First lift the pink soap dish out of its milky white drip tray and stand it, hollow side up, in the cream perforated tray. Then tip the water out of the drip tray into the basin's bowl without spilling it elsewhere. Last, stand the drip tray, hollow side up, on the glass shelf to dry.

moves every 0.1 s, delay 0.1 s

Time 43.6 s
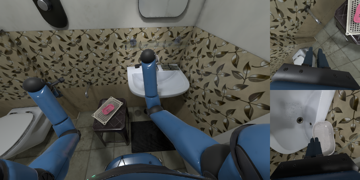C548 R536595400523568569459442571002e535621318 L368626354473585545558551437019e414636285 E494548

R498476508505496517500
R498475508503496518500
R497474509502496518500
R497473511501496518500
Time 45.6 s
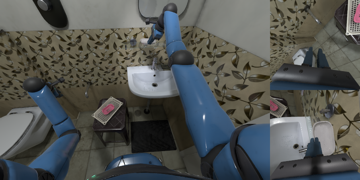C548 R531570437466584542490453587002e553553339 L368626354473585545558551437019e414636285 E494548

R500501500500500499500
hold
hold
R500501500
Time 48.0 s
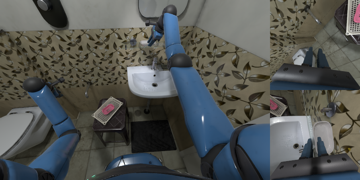C548 R532569435466584542490452587033e553557340 L368626354473585545558551437019e414636285 E494548

R507486483505500501526
R506489481506500501500
R506490479507500501500
R506489475509500501500
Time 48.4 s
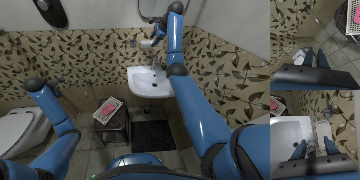C548 R535564427466579550491444582059e555573340 L368626354473585545558551437019e414636285 E494548

R507488470512500502500
R507489471512500502500
R506491476510500502500
R503494484506500501500
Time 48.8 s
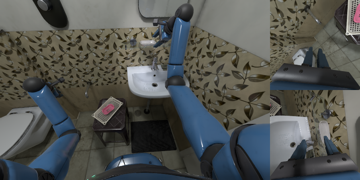C548 R538559415464568564493430571059e558588337 L368626354473585545558551437019e414636285 E494548

R501498493503500500500
hold
hold
hold
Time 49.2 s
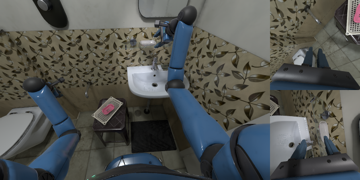C548 R538559413464566566493428569059e558590337 L368626354473585545558551437019e414636285 E494548

hold
hold
hold
hold
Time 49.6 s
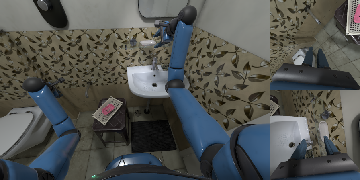C548 R538559413464567565493428569059e558590337 L368626354473585545558551437019e414636285 E494548

hold
hold
hold
hold
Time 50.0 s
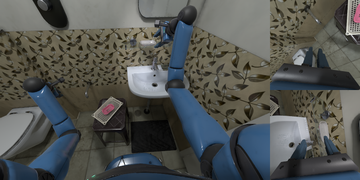C548 R538559413464567565493428569059e558590337 L368626354473585545558551437019e414636285 E494548

hold
hold
hold
hold
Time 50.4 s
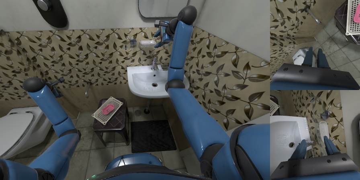C548 R538559413464567565493428569059e558590337 L368626354473585545558551437019e414636285 E494548

done
